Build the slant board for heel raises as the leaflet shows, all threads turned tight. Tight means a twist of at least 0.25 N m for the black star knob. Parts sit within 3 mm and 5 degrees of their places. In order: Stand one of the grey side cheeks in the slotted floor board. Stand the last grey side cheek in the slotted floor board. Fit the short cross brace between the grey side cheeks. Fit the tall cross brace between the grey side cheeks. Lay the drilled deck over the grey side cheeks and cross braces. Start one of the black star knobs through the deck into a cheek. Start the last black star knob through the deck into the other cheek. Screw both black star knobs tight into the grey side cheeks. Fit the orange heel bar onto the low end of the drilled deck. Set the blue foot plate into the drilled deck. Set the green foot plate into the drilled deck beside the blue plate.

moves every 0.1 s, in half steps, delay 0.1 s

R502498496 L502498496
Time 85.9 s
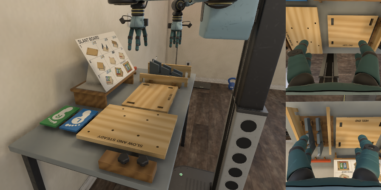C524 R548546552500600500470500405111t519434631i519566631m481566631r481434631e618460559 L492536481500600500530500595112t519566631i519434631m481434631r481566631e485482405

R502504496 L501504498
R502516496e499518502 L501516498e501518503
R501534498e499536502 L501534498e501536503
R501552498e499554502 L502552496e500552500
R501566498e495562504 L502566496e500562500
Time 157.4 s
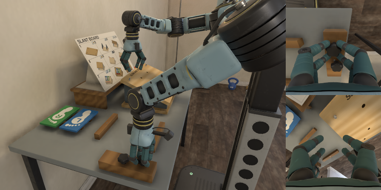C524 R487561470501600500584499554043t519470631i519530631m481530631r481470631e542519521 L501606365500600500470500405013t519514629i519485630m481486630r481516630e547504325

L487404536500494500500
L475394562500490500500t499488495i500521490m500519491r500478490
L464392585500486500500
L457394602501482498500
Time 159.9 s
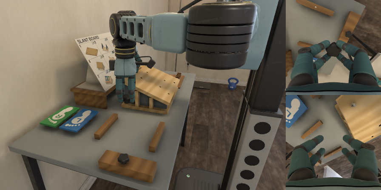C524 R481561453501600500578500563043t519470631i519530631m481530631r481470631e531519510 L488562385500600500503500400013t519514629i519485630m481486630r481515630e533506323

B505519577
B506520581
B506519582
B506519581
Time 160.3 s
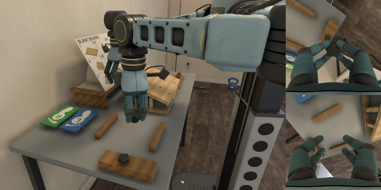C524 R476561421501600500562499578043t519470631i519530631m481530631r481470631e513519487 L497562356500600500525500403013t519514629i519485630m481486630r481515630e555506305

B505519577
B505518572
B505516565
B504513557
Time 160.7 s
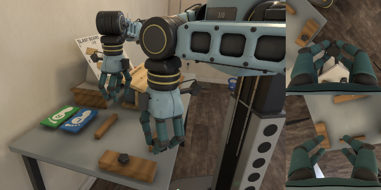C524 R479561388501600500544499590043t519470631i519530631m481530631r481470631e499519461 L513562329500600500545500411013t519514629i519485630m481486630r481515630e581506292

B503511546
B502508534
B502505521
hold
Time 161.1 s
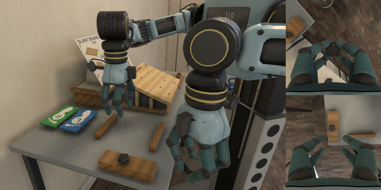C524 R484561367501600501531499595043t519470631i519530631m481530631r481470631e494519443 L527562314500600500557501418013t519514629i519485630m481486630r481515630e598506287

hold
hold
hold
hold
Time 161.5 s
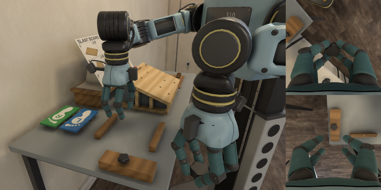C524 R485561366501600500529499596043t519470631i519530631m481530631r481470631e494519441 L528562313500600500558500419013t519514629i519485630m481486630r481515630e600506287

hold
hold
hold
R500504504
